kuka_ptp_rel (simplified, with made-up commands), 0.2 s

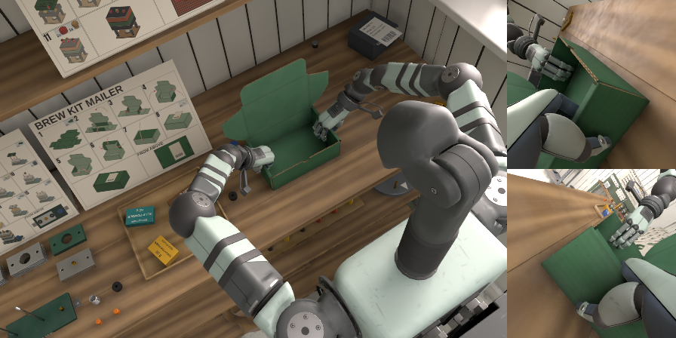R joints 92 38 49 65 11 -49 -122, 563 -198 868, 6 17 -98, 3 99 17, 5, tips 12 33 104, 18 50 105, 3 51 104, -11 50 102. L joints 101 15 44 75 9 -24 -107, 572 21 885, 21 0 -98, 4 100 0, 4, tips 13 -27 105, 17 -44 106, 4 -45 105, -11 -44 103. Torso joints 772. Base. Camera -70 280 2030, 49 -17 -85, -52 -84 -13

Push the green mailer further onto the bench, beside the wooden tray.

R: PTP_REL {A1 0.39, A2 0.33, A3 -0.07, A4 0.91, A5 0.13, A6 0.54, A7 -0.04}
R: GRIP(0.5)
L: PTP_REL {A1 0.30, A2 0.36, A3 -0.02, A4 0.78, A5 -0.03, A6 0.40, A7 -0.05}
L: GRIP(0.0)
SET_base({forward 14.0, left -3.5, turn_left 0.39})
